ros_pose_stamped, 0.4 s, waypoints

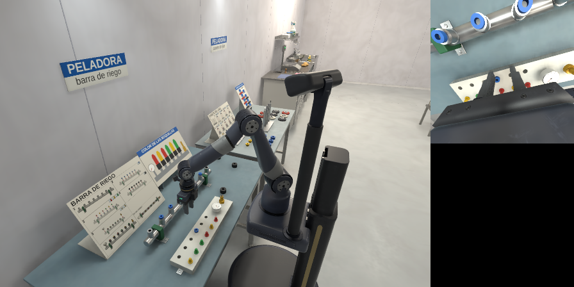R 416 277 120, 0 0 -100, 0 -100 0, 35. Base. Camera -69 985 925, 38 -80 -47, -90 -43 -1
pose: {position: {x: 0.4158, y: 0.2771, z: 0.1196}, orientation: {x: -1.000, y: 0.000, z: -0.002, w: 0.002}}
gripper: {position: 0.0350}
base: {forward: 0.0000, left: 0.0000, turn_left: 0.000}

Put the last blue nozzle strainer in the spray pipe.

pose: {position: {x: 0.3603, y: 0.3130, z: 0.0803}, orientation: {x: -1.000, y: 0.000, z: 0.000, w: 0.000}}
base: {forward: 0.0001, left: -0.0003, turn_left: 0.000}
